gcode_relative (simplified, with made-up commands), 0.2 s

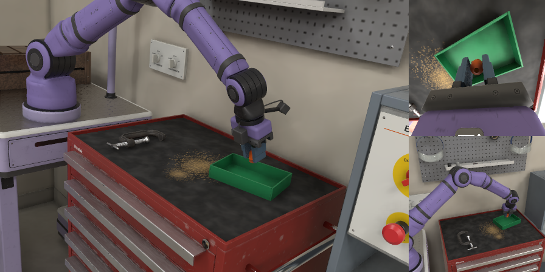R 965 145 1038, 3 34 -94, 100 -6 0, 23. Camera 1556 -622 1418, -67 66 -34, 67 73 11

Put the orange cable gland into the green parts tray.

G91 G1 X0.9 Y-0.8 Z-14.7 A0.0 B0.0 C0.0 S0.7
